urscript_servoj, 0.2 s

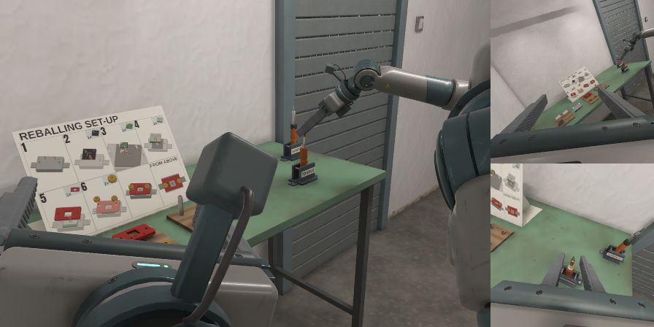R joints 9 74 -1 115 -121 62 27, 617 -536 971, 72 1 -70, 2 -100 1, 39. L joints -24 41 79 133 124 -72 138, 338 445 1171, 78 -62 -7, -61 -73 -30, 128. Torso joints 673. Base. Camera 86 655 1316, 50 -80 -33, -85 -53 -2
servoj([0.1488, 1.2959, -0.0133, 2.0149, -2.1041, 1.0791, 0.4626]) # right
rq_move(178) # right
servoj([-0.4146, 0.7220, 1.3717, 2.3271, 2.1714, -1.2640, 2.4041]) # left
rq_move(0) # left
set_torso([0.673])
set_base([0.000, 0.000, 0.0000])

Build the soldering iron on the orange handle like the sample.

servoj([0.2221, 1.3226, -0.0211, 2.0183, -2.0454, 1.1261, 0.4633]) # right
rq_move(172) # right
set_base([0.000, 0.000, 0.0002])
